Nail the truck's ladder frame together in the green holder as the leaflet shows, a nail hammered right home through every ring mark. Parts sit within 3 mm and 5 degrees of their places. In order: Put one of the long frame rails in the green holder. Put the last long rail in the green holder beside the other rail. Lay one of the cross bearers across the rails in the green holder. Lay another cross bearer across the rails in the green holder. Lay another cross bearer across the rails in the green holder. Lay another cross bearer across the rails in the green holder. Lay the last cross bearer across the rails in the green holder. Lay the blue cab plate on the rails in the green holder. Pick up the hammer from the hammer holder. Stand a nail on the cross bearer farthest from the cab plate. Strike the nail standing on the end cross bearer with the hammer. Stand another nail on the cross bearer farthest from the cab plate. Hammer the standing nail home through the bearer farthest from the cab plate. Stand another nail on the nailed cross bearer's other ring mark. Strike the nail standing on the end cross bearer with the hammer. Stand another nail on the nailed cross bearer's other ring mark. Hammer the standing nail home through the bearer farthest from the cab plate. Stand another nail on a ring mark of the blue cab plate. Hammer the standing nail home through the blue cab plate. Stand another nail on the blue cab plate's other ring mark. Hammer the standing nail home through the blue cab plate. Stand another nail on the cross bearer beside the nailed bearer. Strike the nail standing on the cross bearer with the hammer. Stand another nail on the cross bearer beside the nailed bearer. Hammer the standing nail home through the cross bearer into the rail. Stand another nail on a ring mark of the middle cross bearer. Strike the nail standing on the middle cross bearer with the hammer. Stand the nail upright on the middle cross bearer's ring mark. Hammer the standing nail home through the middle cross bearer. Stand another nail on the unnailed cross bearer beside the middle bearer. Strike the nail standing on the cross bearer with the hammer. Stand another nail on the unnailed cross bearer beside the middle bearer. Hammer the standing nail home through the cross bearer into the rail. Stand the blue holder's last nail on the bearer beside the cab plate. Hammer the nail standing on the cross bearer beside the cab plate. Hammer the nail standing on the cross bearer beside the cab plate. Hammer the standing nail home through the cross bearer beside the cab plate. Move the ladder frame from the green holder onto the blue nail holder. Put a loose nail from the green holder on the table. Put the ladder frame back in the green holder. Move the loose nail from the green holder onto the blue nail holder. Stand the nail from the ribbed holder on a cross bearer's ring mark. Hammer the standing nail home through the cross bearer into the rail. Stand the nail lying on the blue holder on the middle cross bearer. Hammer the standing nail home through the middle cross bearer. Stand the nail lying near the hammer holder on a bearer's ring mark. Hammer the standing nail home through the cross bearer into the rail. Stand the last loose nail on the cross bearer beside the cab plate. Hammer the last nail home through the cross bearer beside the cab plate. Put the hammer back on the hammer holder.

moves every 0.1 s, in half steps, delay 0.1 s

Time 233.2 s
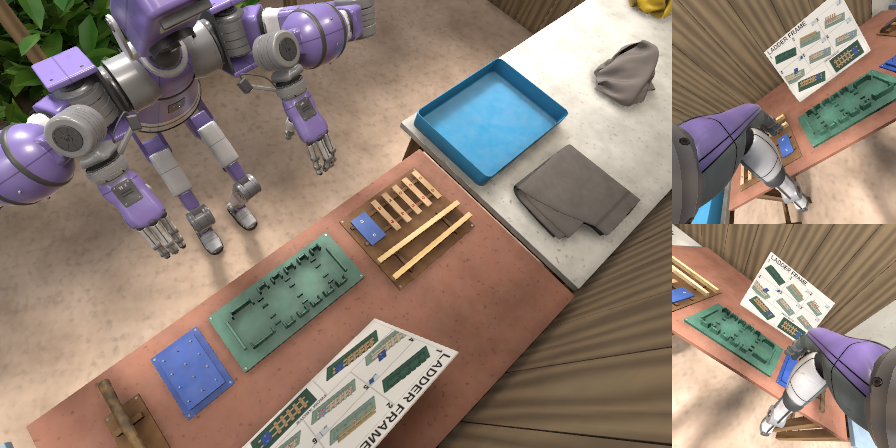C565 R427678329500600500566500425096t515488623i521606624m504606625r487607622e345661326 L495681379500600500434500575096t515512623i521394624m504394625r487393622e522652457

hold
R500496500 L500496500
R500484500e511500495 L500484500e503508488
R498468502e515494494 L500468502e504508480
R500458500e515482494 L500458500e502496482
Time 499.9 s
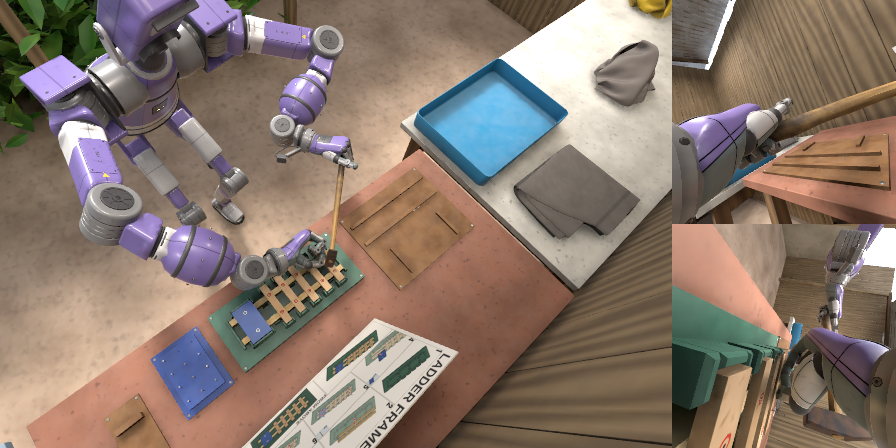C565 R511731335587548490512499599000t517540606i519551607m507544565r490543557e404673331 L528703388565554447430570486000t564403579i522463561m505459552r488459548e507692479

Rt501503498i501497499 L501626524545500497500e494528517
Rt501504498r499500500 L508802551606500491500e486570521
Ri501496499m500500499r500501499 L506822555614502490500e483580488
Ri500497499 L499630524545500497500e491536491
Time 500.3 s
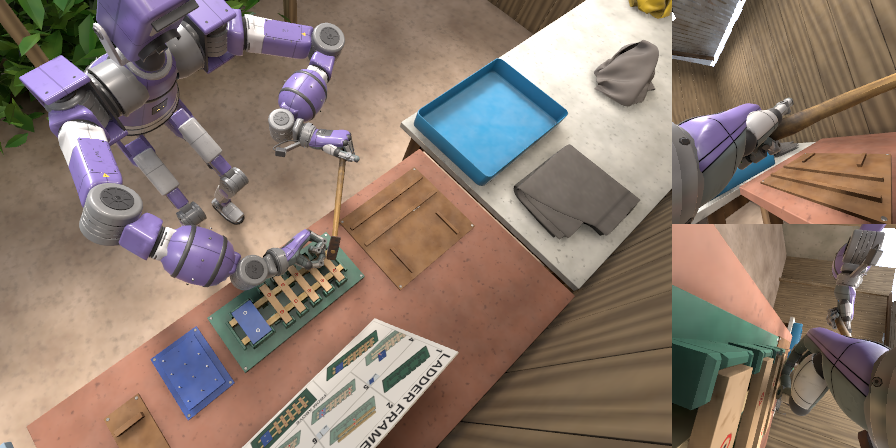C565 R511730335587547490512499599000t517540606i520550606m507544567r490542559e404673331 L528731394567568469432572511000t564402578i522463561m505459552r488459548e505702480

Rm500500498 L496392485463500506500e504472515
Rr500500499 L501328476451498507500e511450511
L498398486474500501500e506468499
Rt500502499i500499500m500500501r500499500 Le502492500
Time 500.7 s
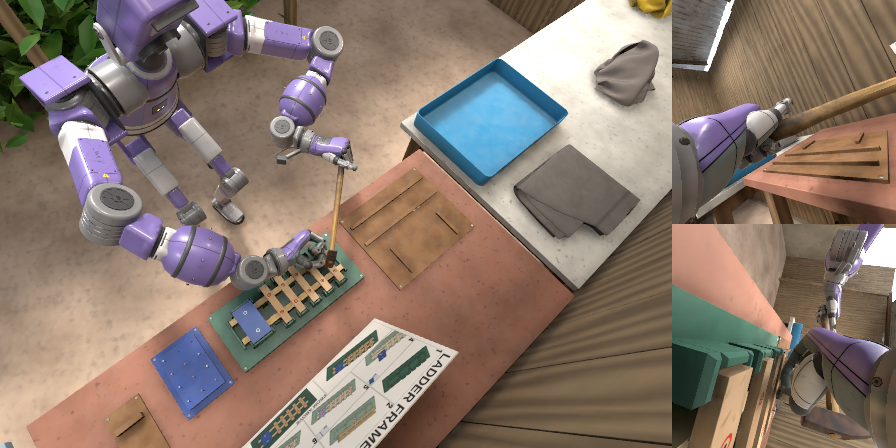C565 R511731335587547490512499599000t517540606i519550607m507544565r490542558e404673331 L527717392566562457431572498000t563402578i522463561m505459552r488459548e506697482

Rm499500502r500499502
Rt500501499
Rm500500502r500500502
L501458492481500504500
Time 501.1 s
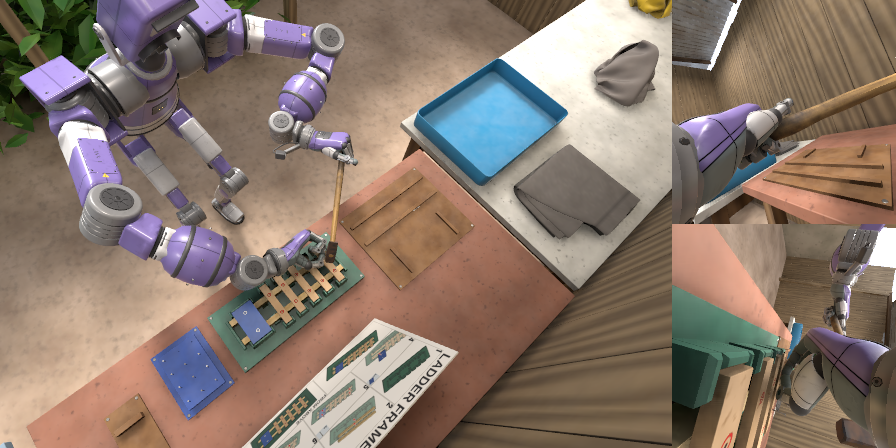C565 R511731335587547490512499599000t517539606i519551607m506544566r490541559e404673331 L527717392566562458431573499000t564403579i522463562m505459552r488459548e506696481

L500334468435498507500e508464481
Rm500500501 L498298466423496508500e510456467
L498498502496496502500e500502498
L506730537577498496500e490556521
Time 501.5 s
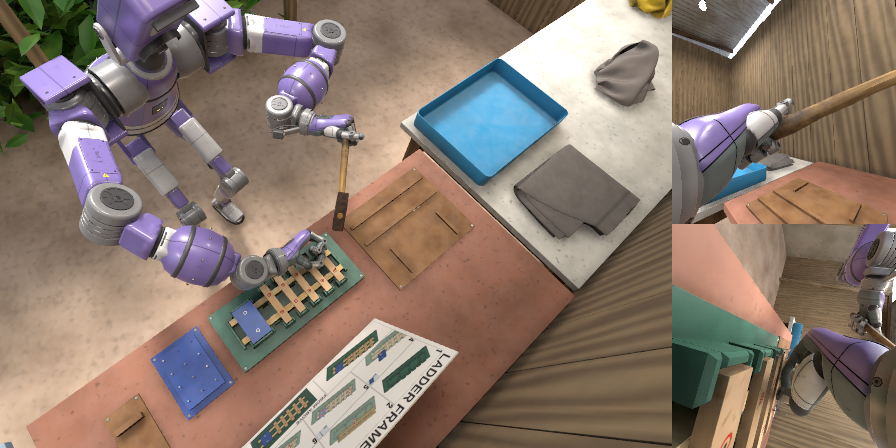C565 R511731335587547490512499599000t517539606i519551607m507544568r490542560e404673331 L527688387566546441430566474000t564403578i522463561m505459552r488459548e507691478

L510834555614500492500e483582508
L501756544587502493500e485568488
L496510504502500502500e499502506
L496300467437500509500e513444513
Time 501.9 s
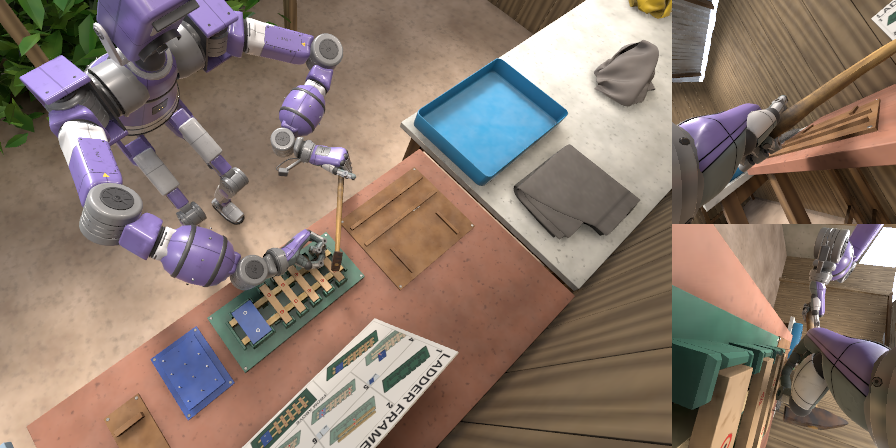C565 R511731335587547490512500599000t517539606i519551607m507544568r490542560e404673331 L528740396568568473432573511000t556394569i523461563m506461554r488464551e505702480

L498190443403500507500e518418484
L495242455415500505500t501502501e513436469
L498490502498500500500e500496500
L506730539581500495500e489554527
